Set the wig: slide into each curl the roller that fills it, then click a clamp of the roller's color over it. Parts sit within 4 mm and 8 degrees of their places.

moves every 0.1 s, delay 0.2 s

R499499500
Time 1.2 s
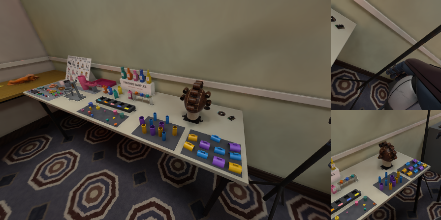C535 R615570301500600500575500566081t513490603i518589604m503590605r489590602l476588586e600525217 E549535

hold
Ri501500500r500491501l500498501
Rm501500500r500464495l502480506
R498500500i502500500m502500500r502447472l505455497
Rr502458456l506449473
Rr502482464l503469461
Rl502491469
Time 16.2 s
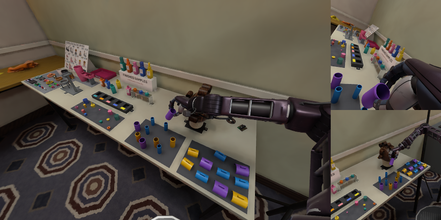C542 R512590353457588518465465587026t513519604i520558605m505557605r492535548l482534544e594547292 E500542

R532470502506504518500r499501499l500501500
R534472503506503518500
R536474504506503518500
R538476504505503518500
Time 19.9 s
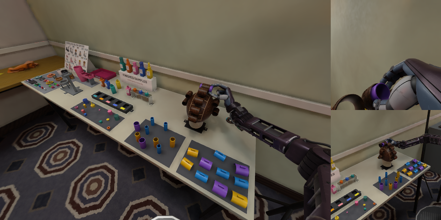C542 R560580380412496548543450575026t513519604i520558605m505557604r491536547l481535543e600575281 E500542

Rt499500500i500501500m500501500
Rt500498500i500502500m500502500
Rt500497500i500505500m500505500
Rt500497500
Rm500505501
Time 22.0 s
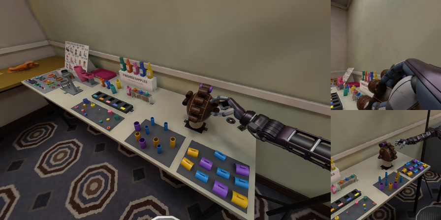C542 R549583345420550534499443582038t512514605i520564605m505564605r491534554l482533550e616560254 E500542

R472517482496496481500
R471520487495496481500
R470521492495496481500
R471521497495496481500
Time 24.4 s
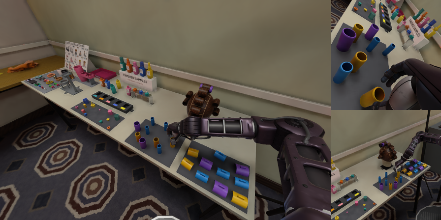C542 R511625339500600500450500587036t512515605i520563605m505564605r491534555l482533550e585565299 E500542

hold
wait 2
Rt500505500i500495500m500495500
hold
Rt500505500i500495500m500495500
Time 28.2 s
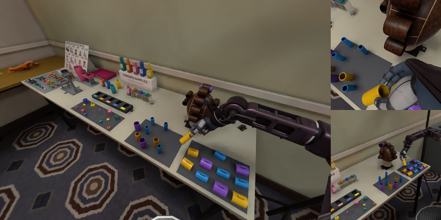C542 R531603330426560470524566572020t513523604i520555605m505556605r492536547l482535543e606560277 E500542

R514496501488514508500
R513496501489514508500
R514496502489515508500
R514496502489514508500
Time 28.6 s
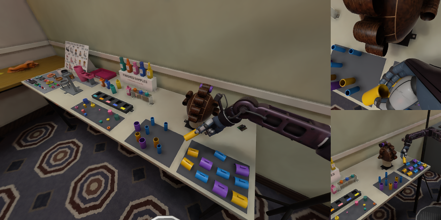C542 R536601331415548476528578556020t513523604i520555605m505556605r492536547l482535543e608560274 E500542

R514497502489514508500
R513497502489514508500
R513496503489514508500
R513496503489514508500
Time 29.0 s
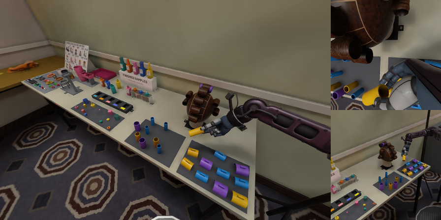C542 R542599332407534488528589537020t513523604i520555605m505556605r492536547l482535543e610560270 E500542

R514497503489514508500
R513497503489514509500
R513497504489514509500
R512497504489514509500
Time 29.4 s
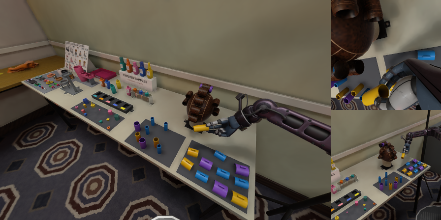C542 R548598334402522503522596517020t513523604i520555605m505556605r492536547l482535543e612560266 E500542

R512497504488513509500
R511496505488514509500
R510496506489514508500
R509497506489514508500
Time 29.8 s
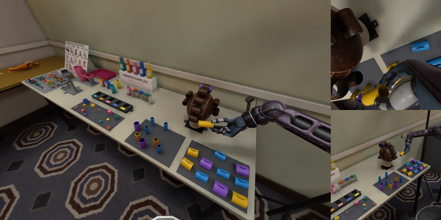C542 R554596337403509522508599494020t513523604i520555605m505556605r492536547l482535543e613560263 E500542

R508497507489513509500
R505497508489513509500e500498501
R502497509490512509500e500497501
R497498509492510506500
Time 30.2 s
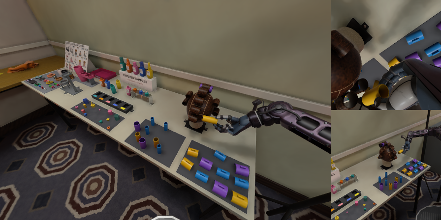C542 R558595340408503538495598480020t513523604i520555605m505556605r492536547l482535543e614560262 E500542

R493499507496505503500t503515495
R493499504
R496499502500500500500
hold
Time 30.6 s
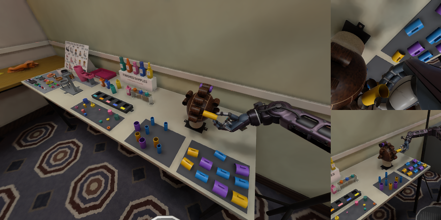C542 R557593344413500550483594471020t513523604i520555605m505556605r492536547l482535543e613560263 E500542

hold
R499500499500500500500
R497499499t501515496i498492498
R495498500499498499500
R491498502499497498500
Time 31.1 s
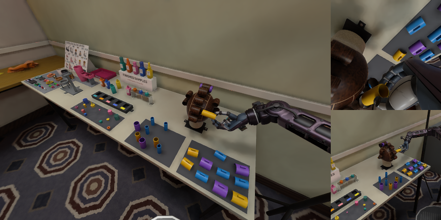C542 R557593344413500550483594470020t514523604i521556605m505556605r492536547l482535543e613560264 E500542

R489499505
R486499507
R483499509
R480499510t500515496
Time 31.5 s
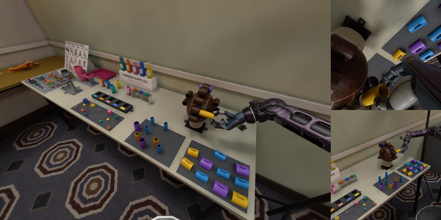C542 R554593345412502548485594469020t514523604i520556605m505556605r492536547l482535543e612560266 E500542

R479499510
R483500509
R486500507
R491500504
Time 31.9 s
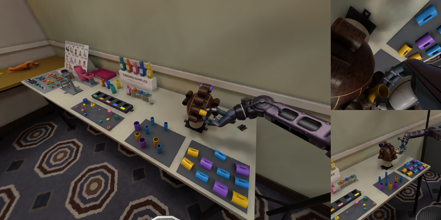C542 R546593349412502548485594469020t513523604i520556605m505556605r492536547l482535543e609560272 E500542

hold
R497499500
hold
hold
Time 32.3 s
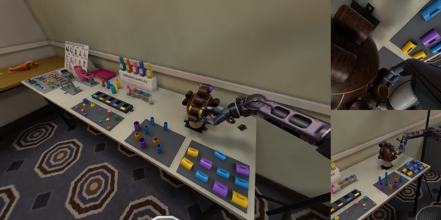C542 R543593351412502548485594469020t513522604i520555605m505555605r492536547l482535543e607561275 E500542

Rt500508498i500496499m500496499
Rt500501500i500499500m500499500
Rt500498500i500502500m500502500
Rt500496500i500505500m500505500
hold
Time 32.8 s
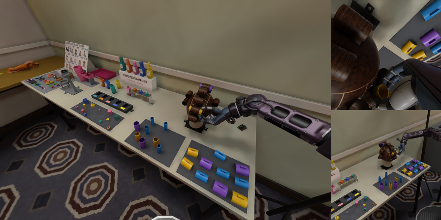C542 R543593351412502548485594469022t513521605i520556605m505555605r492536547l482535543e607561275 E500542

Ri500503500
Rm500504502
Rm500504502
R503500497r500499503l500499502
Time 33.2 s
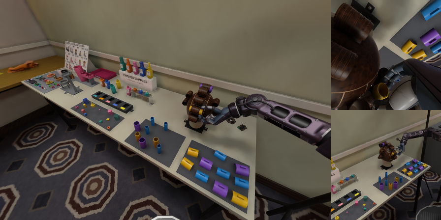C542 R543593352412502548485594469030t513517604i520560605m505560605r492536547l482535543e607561275 E500542

R510499492499501500500
R509497487494503499500r500499503l501498502
R499494484488507498500i500501500r500499504l501498502
R490493484484510497500r500499504l500500504
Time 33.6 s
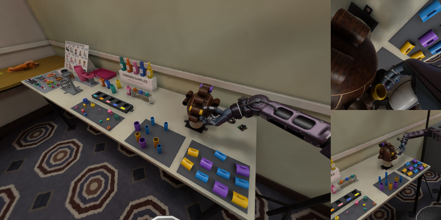C542 R545593350413503549485593468031t513517604i520560605m505561606r492535550l482534545e609561273 E500542

R485493486483511497500r500500504
R483495488483511498500r500500502
R481496490483511498500l500500501
R480498492483511497500
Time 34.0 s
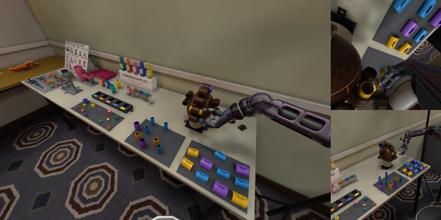C542 R541591344422519559481583448031t513517604i520561605m505561606r492534555l482533549e610556271 E500542

R479500494483511497500l501500501
R479503496483511497500
R479504497483511497500e488489518
R479505498483512496500e487489519
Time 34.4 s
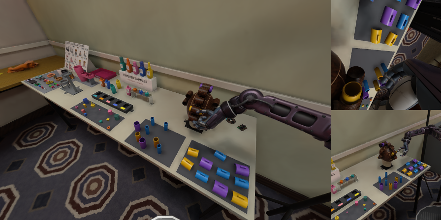C542 R534591341431535564476572434031t513517604i520561605m505561606r492534555l482533549e608554275 E500542

R479506498484512496500
R479507499484512497500
R478507500484512497500
R478508500484512496500
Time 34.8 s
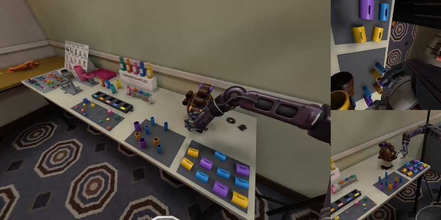C542 R526594341445554564467556424031t513517604i520561605m505561606r492534555l482533550e603550283 E500542

R478509500484512496500
R478509500484512496500
R478509500484512496500
R478509499485513496500
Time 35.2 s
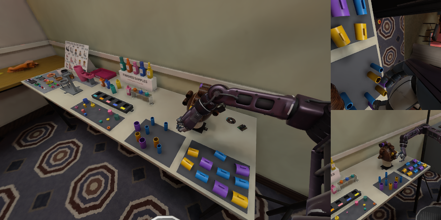C542 R517599341460572556454537419031t513517604i520561605m505561606r492534555l482533550e592548294 E500542

R477509499485513496500
R477509500485513496500
R478510499485512496500
R478510499485513495500
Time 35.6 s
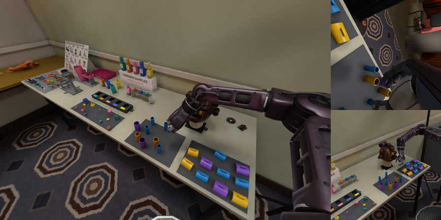C542 R510603341472584546443525422031t513517604i520561605m505561606r492534555l482533550e585547299 E500542

R479510499485513495500
R478511499485513496500
R479512498485513496500
R479512498486513495500
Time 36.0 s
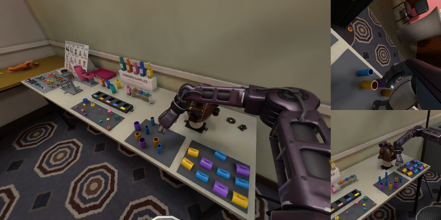C542 R501608340486594530430512430031t513517604i520561605m505561606r492534555l482533550e574547306 E500542

R479513498486513495500
R480516498486512496500
R482518498487511496500
R487517498490509497500
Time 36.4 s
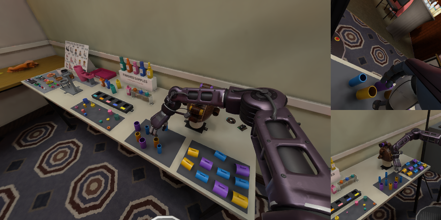C542 R493614339496599511418503442031t513517604i520561605m505561606r492534555l482533550e563550310 E500542

R493514499
R498509499
R500504499
hold
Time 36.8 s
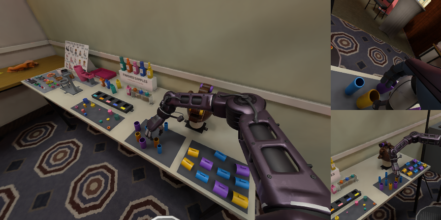C542 R489621338500600499413500451031t513517604i520561605m505561606r492534555l482533550e556556312 E500542

hold
hold
R499507499t500498500i500502500m500502500
R499514498
R499515499
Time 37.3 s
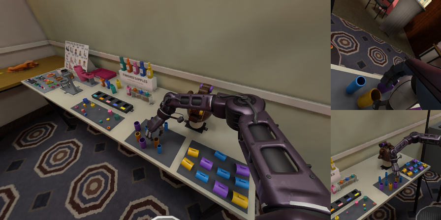C542 R489621339500600500413500450032t513517604i520561605m505561606r492534555l482533550e556557312 E500542

R500512499
R499507499
R499502499
hold
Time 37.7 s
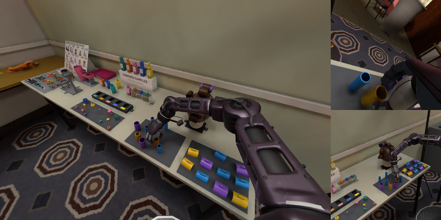C542 R489627338500600500413500450035t513516604i520563605m505563606r492534555l482533550e555560312 E500542

hold
Rt500505500i500496500m500494500
hold
Rt500505500i500496500m500494500
Rt500504500i500496500m500494499
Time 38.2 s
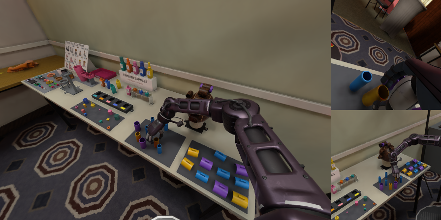C542 R489627338500600500413500450030t513518604i520561605m505560606r492534555l482533550e555560312 E500542

Rt500504500i500496500m500494499
Rt500499500i500496500m500499500
Ri500496501
Ri500496500
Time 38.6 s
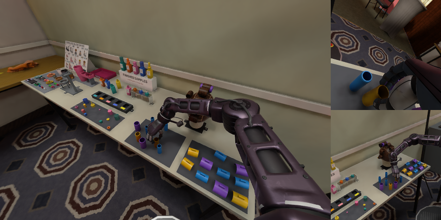C542 R489627338500600500413500450023t513520605i520556605m505556606r492534555l482533550e555560312 E500542

Rt500502500i500498500m500498500
Rt500509499i499498499m500496499
Rt501512498i499497499m500495498r500500498l500500498
Rt501510498
R499494499t501510498i499495499r500500497l500500498
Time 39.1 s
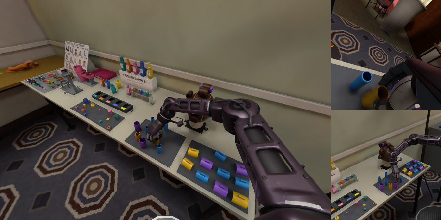C542 R489627338500600500413500450022t513520605i520554606m506555606r492534555l482533550e555560312 E500542

R499485499t501511497i499495498m499494498l500500498
R504478499503498501500r500500498e509481499
R514478500508494503500r500500498l501500498e521481496
R522482501513490506500r500500498
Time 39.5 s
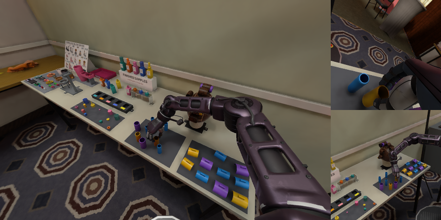C542 R490622338499600501414500450021t513521605i520554605m505555606r492534552l482533547e556556312 E500542

R526488500514488507500
R528493499515488507500r500500498l500500498
R528495497515488506500
R528496496515489506500
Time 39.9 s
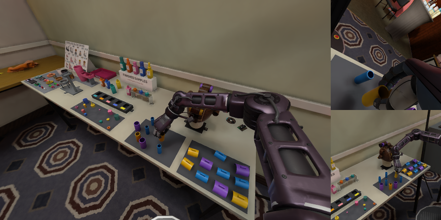C542 R498617339490598517421503439021t513521604i520554605m505555605r492533550l483533545e566553309 E500542

R528497496514489506500
R528499496514489507500t500511498r499501499l500501499
R529499496515488507500
R529499495515488506500
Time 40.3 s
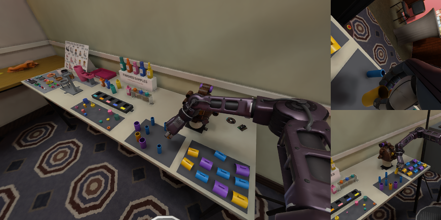C542 R510615339477591535431510428021t513521604i520554605m505555605r492533549l482533544e581553303 E500542

R530500495515489506500
R529500495515489506500t500511497r500501499l500501500
R529500495516489506500
R529499496516489506500
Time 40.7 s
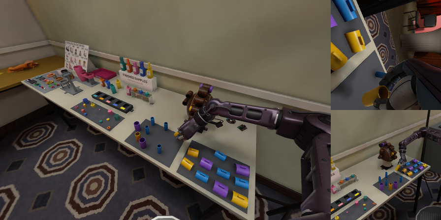C542 R522615338462578549442521421021t512521605i520554605m505555606r491534548l482534543e594556293 E500542

R529499496515490506500
R528499496515490506500
R527499496516489506500
R527499496516489505500
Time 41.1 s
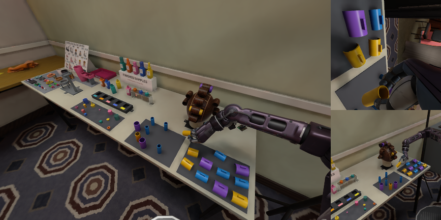C542 R534614336447562558452534419021t512521604i520554605m505555606r491535547l482535543e604560281 E500542

R527498497517490505500
R525497498517490506500
R523496498516490506500
R521495500516490506500
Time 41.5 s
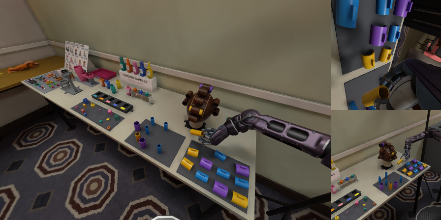C542 R545613335434543561461550423021t512521604i520554605m505555606r491535547l482535543e610562271 E500542

R519494502517490506500
R516493504517491506500
R512491506517491506500
R508489509517491506500
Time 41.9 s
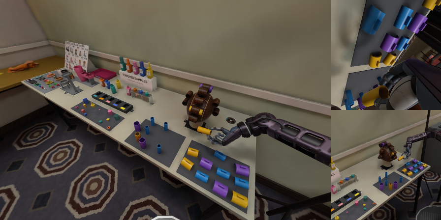C542 R555610336421520558466565432021t512521604i520554605m505555606r491535547l482535543e612564264 E500542

R503489511516492506500
R498491511512494505500
R493495508506497503500
R492498505e497499508
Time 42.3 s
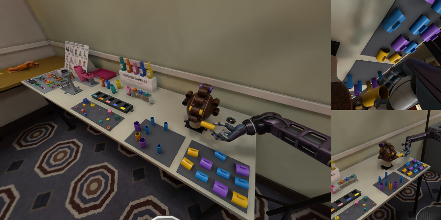C542 R557606339415503552467575443021t512521604i520554605m505555606r491535547l482535543e611566265 E500542

hold
hold
hold
hold
